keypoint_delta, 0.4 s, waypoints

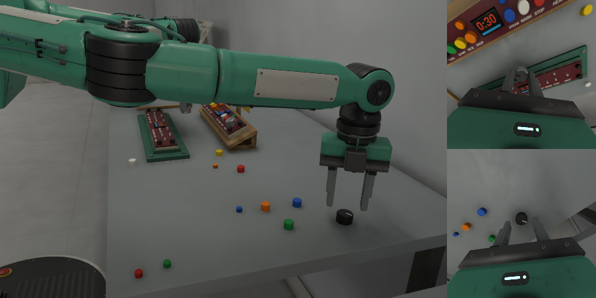R 226 335 586, 0 100 0, 97 0 -26, 48. L -110 286 1059, 0 100 1, -31 1 -95, 29. Base. Camera 1179, 0 37 93, 100 0 0

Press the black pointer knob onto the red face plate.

R500500500 L479498445491500520511500481 B500500500
